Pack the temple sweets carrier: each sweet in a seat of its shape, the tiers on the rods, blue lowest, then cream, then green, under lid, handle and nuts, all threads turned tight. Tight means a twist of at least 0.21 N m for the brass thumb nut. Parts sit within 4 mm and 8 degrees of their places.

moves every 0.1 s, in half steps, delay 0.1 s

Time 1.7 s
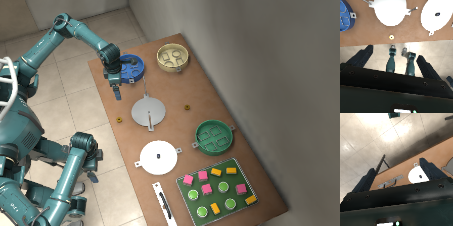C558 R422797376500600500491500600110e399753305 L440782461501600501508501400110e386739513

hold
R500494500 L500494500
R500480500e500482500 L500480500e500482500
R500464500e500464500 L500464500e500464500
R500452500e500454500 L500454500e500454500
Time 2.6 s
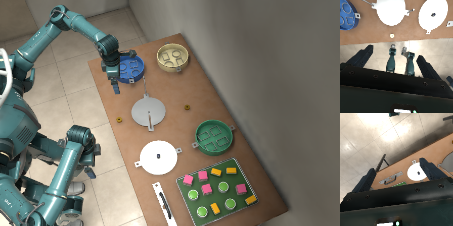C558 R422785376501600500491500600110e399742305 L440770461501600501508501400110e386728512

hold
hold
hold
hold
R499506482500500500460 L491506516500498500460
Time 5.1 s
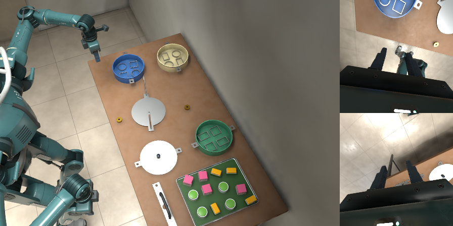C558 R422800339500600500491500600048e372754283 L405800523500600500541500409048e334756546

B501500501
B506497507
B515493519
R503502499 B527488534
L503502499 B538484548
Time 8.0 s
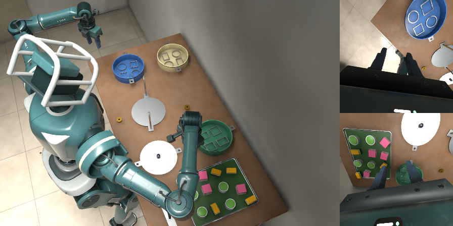C558 R515800398500600500438500579048e504754324 L401800544500600500584500445048e329756524

E431508
hold
hold
hold
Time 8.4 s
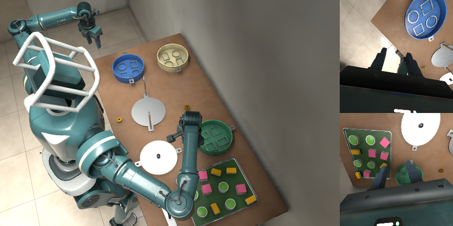C558 R515800398500600500438500579048e504754324 L401800544500600500584500445048e329756524

hold
hold
hold
L514510503500494500480
L532522508500486500500
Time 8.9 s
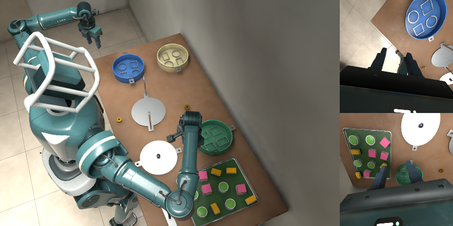C558 R515800398500600500438500579048e504754324 L401800544500600500584500446048e329756524

L554538513500474500500
L569550516500466500500
L578556516500464500500
L581558518500462500500
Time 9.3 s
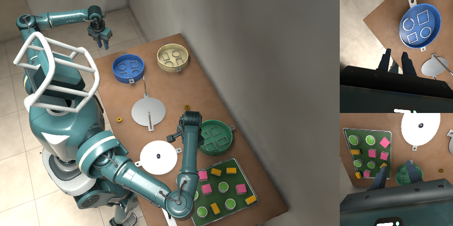C558 R515800398500600500438500579048e504754324 L413809547500600500593500463028e337753529

L583558519500462500500
L583558519501462498500
L583558519501460498500e592500514
L583558519501460498500
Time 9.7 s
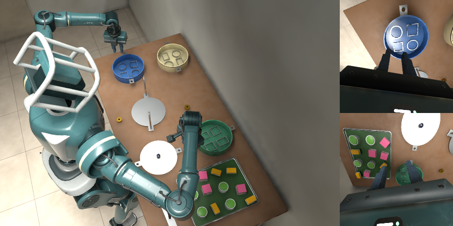C558 R515800398500600500438500579048e504754324 L430821551500600500599500489028e355752534

L583558519501462498500
L580558519500462500500
L578556518500462500500
L575552517501464498500
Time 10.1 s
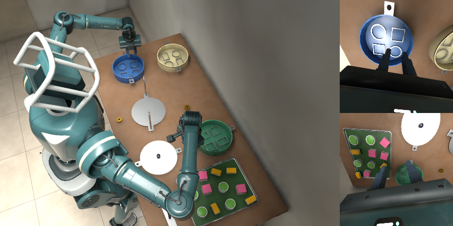C558 R515800398500600500438500579048e504754324 L447833555499600499598501517028e375755535

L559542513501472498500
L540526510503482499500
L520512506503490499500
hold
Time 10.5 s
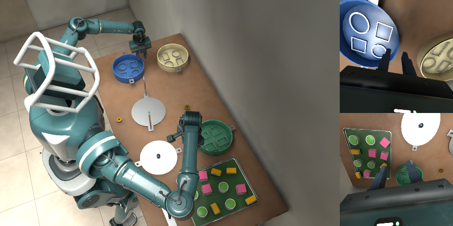C558 R515800398500600500438500579048e504754324 L458841557500600500594500534028e390761532

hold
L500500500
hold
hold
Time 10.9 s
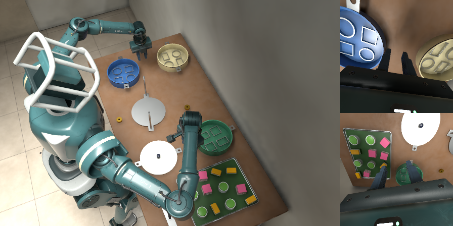C558 R515800398500600500438500579048e504754324 L458841557500600500594500535028e391762532

hold
hold
L490500488
L480500474
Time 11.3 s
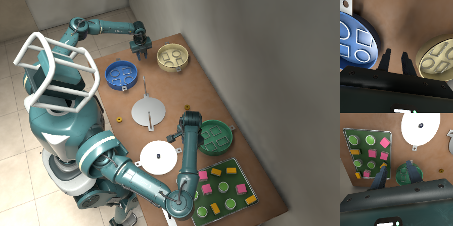C558 R515800398500600500438500579048e504754324 L458841557500600500594500535028e391762532

L468498458
L461498450
L465498455
L476500469
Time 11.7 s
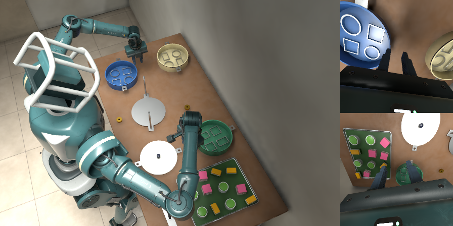C558 R515800398500600500438500579048e504754324 L451841548500600501594499535028e383759534

L488500485
hold
hold
L500500500
L501502498
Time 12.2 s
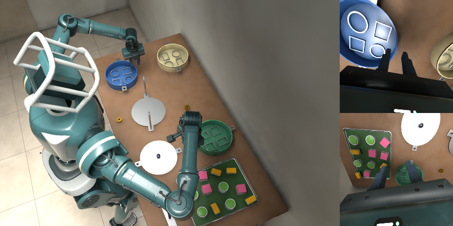C558 R515800398500600500438500579048e504754324 L449841545500600501594500535028e379758535

L500518500
L500536500
L500548500
L500548500
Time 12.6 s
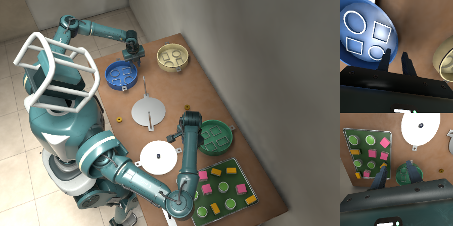C558 R515800398500600500438500579048e504754324 L449846545500600500594500535028e380760535

L500544500e515514497
L500536500
L502520501
L500508500
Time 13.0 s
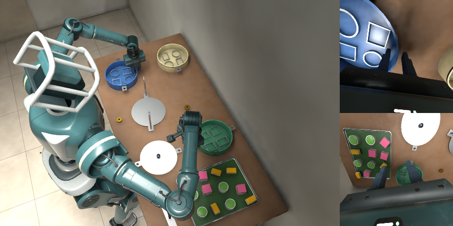C558 R515800398500600500438500579048e504754324 L449854545500600500594500535028e383764534

L500500500
hold
L500500500500500500472
hold
hold
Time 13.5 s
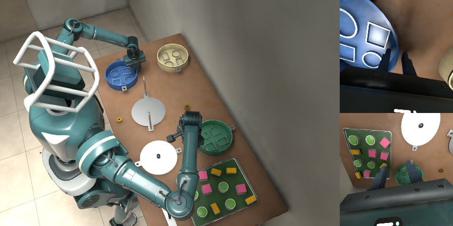C558 R515800398500600500438500579048e504754324 L449854545500600500594500535025e383764534

hold
hold
hold
hold
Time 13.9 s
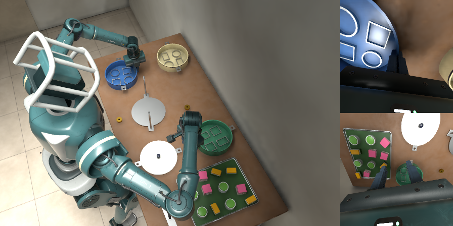C558 R515800398500600500438500579048e504754324 L449854545500600500594500535002e383764534

hold
L500480500
L500458500
L500428500
L501410498
L501398498
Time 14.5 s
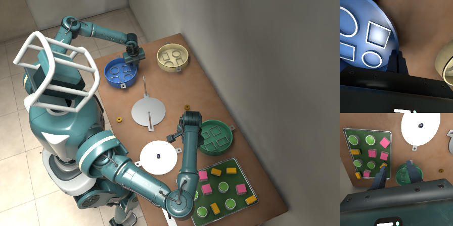C558 R515800398500600500438500579048e504754324 L449847545501600501594499535002e380761535

L503398495
L509400487
L518406474e505458496
L529414457499502502500e520458492
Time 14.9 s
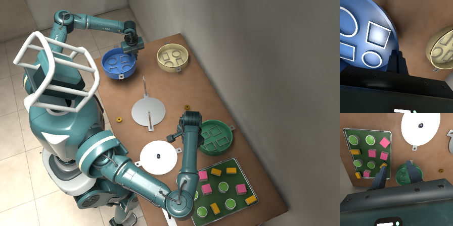C558 R515800398500600500438500579048e504754324 L450826544501600501594499535002e377752535

L538426441499504502500e534466491
L547444428499504502500e547474488
L554460418499504502500e556474484
L558472411499504502500
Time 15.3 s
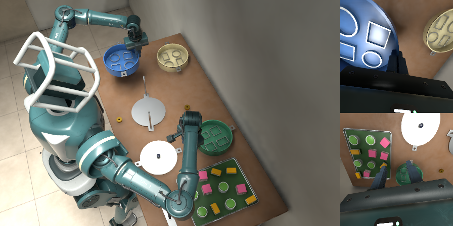C558 R515800398500600500438500579048e504754324 L457811533501600501594499534002e382745533

L559478409
L559482409500504500500
L559484409
L559486409499504502500
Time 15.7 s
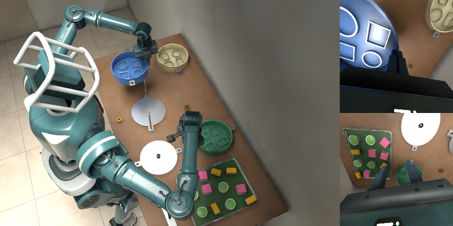C558 R515800398500600500438500579048e504754324 L470806514501600501595499531002e396741529

L558490411499504502500
L554504413499504502500e572494454
L549520419498504499500
L540542437500504500500
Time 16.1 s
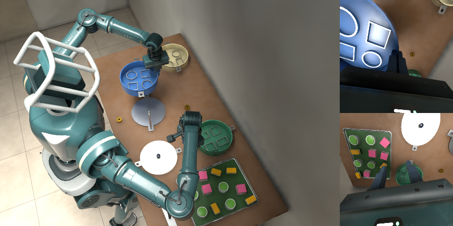C558 R515800398500600500438500579048e504754324 L482805495500600501596500529002e411740520

L528558456
L515556476
L505542491
L501522498
